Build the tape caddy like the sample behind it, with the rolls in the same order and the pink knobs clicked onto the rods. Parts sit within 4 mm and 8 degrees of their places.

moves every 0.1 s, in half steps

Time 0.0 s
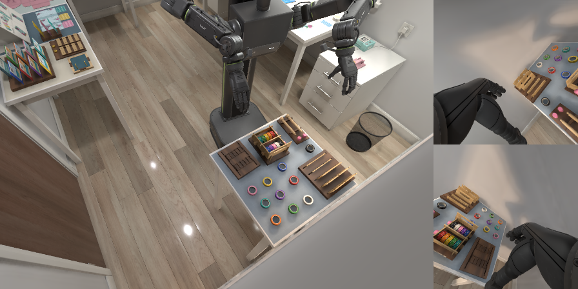C557 R524669411500600500537500407080t513490603i518589604m503590605r489590602l476588586e461614485 L624667429500600500463500593080t513510603i518411604m503410605r489410602l476412586e655621516

R501498502 L501498502
Rm500499500
Ri498500500m500484499r500491501l500498501
Ri496500500m500463488r500464495l502480506 L500500504
R500498504i496500500m501454468r502447472l505455497
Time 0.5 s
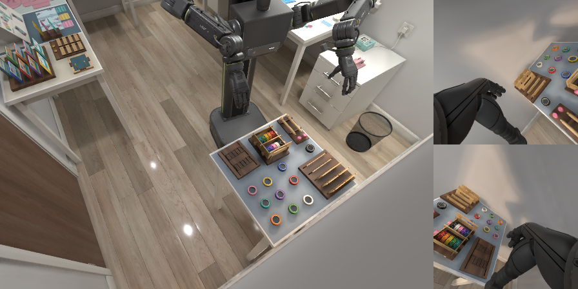C557 R524669411500600500537500407072t513490603i515589604m503560598r489563601l478574591e461614484 L624667429500600500463500593080t513510603i518411604m503410605r489410602l476412586e655621516

Rm502466464r502458456l506450473
Rm501486474r502482464l503470461
Rl502491470 L501498502
Rm500499495l500500487
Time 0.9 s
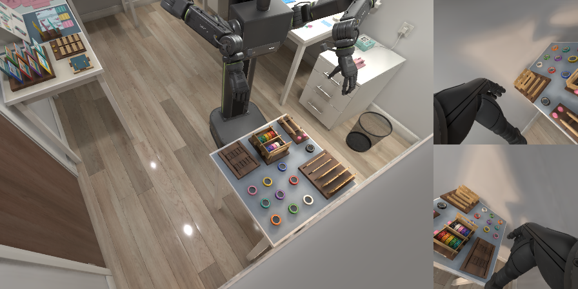C557 R524669411500600500537500407060t513489603i513588604m505537566r491533559l482532553e461614485 L624667429500600500463500593080t513510603i518411604m503410605r489410602l476412586e656621516

Rm500500496r500501496
R501494502r500500498 L501494502
R501484502r500500498l500500499e503484496 L500484504e499486498
R499468503r500500499e503468496 L500468504e499468498
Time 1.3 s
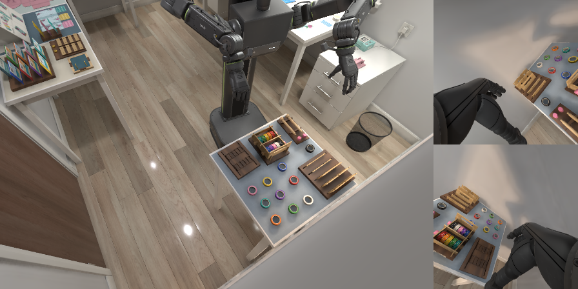C557 R524668411500600500537500407060t513489603i513588604m505537562r492533556l482532550e461614485 L624665429500600500463500593080t513510603i518411604m503410605r489410602l476412586e655621516

R500450504e502452499 L500450504e499454498
R500436504e502446499 L502436504e499448498
R502434504e502446499 L501434502e499446498
R501438502e501446497 L501440502e499446498
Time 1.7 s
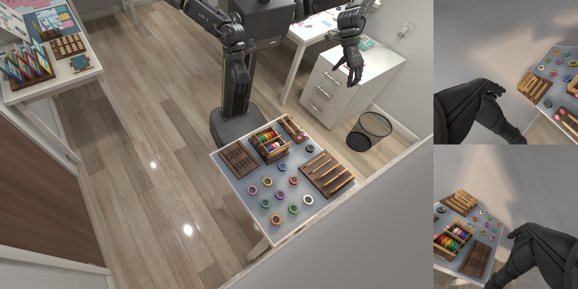C557 R524658411500600500537500407060t513489603i513588604m505537562r492533556l482532550e461605485 L624655429500600500463500593080t513510603i518411604m503410605r489410602l476412586e655612516

R501442502e503446496 L499444503e499446498
R499446503e503446496 L499446503e499448498
R499446503e502446499 L499446503e499448498
R500448504e503448496 L500448504e499450498
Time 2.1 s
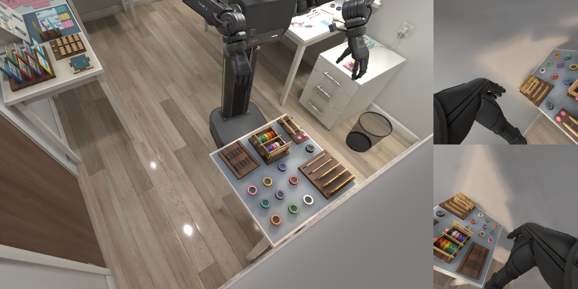C557 R524649411500600500537500407060t513489603i513588604m505537562r492533556l482532550e461596485 L624646429500600500463500593080t513510603i518411604m503410605r489410602l476412586e655603516

R502448504e503448496 L502448504e499450498
R502452504e503448496 L502452504e501450497
R501462502e502448495 L501462502e503454496
R499476503 L501478502e503470496
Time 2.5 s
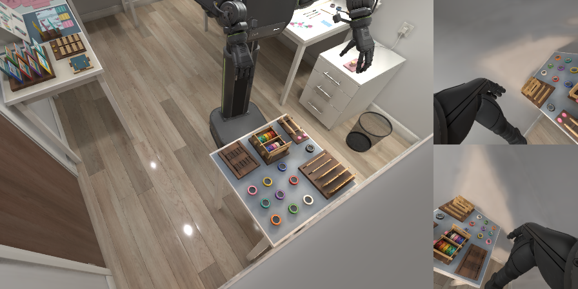C557 R524641411500600500537500407060t513489603i513588604m505537562r492533556l482532550e461587485 L624639429500600500463500593080t513510603i518411604m503410605r489410602l476412586e655594516

hold
hold
hold
hold
L500496504 B506497503
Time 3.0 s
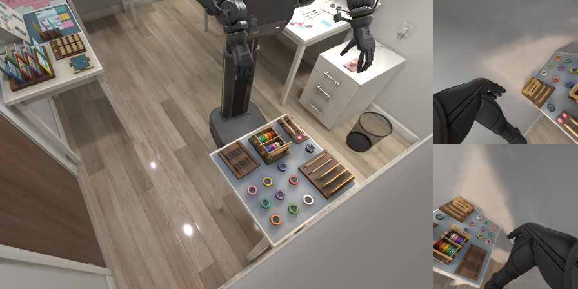C557 R524641411500600500537500407060t513489603i513588604m505537562r492533556l482532550e461585485 L624638429500600500463500593080t513510603i518411604m503410605r489410602l476412586e656592516

R502498504 B516492510
B528487518
B538483524
B546479528
